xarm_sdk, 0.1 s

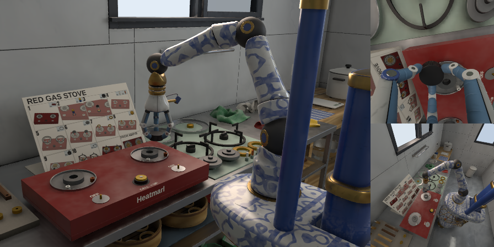R 506 81 128, 0 0 -100, -78 63 0, 44, tips 0 -31 146, 25 14 146, -26 15 146. Base. Camera -424 904 576, 66 -69 -31, -71 -70 4
arm.set_servo_cartesian([506.3, 80.5, 128.1, -179.9, 0.0, -129.1])
arm.set_gripper_position(264)
arm.move_thumb(0.0, -31.1, 146.1)
arm.move_index(25.5, 14.3, 146.0)
arm.move_middle(-25.9, 15.0, 145.6)
base.move(0.0, 0.0, 0.0)

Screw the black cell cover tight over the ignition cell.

arm.set_servo_cartesian([472.2, 119.7, 127.0, -180.3, 0.2, -113.4])
arm.set_gripper_position(177)
arm.move_thumb(0.0, -14.6, 140.3)
arm.move_index(4.5, 2.3, 136.4)
arm.move_middle(-5.5, 2.9, 136.6)
base.move(-0.2, 0.1, 0.0)
